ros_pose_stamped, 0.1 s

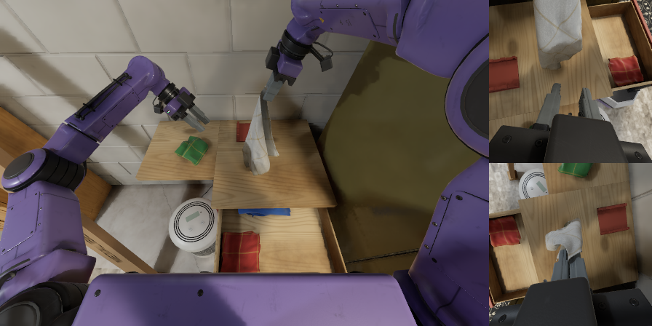R 562 -72 1259, 13 30 -95, 99 0 13, 6. L 573 147 1139, -15 -64 -76, -94 32 -8, 30. Base. Head 0 54. Camera 123 0 1530, 58 0 -81, 0 -100 0
right_pose: {position: {x: 0.5624, y: -0.0717, z: 1.2594}, orientation: {x: -0.689, y: -0.706, z: -0.153, w: 0.059}}
right_gripper: {position: 0.0057}
left_pose: {position: {x: 0.5731, y: 0.1474, z: 1.1385}, orientation: {x: 0.534, y: -0.770, z: 0.233, w: 0.261}}
left_gripper: {position: 0.0300}
base: {forward: 0.0000, left: 0.0000, turn_left: 0.000}
head: {pan: -0.001, tilt: 0.949}

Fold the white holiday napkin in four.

right_pose: {position: {x: 0.5661, y: -0.0763, z: 1.2758}, orientation: {x: -0.695, y: -0.708, z: -0.125, w: 0.012}}
right_gripper: {position: 0.0037}
left_pose: {position: {x: 0.5731, y: 0.1398, z: 1.1099}, orientation: {x: 0.564, y: -0.720, z: 0.275, w: 0.296}}
head: {pan: -0.001, tilt: 0.946}
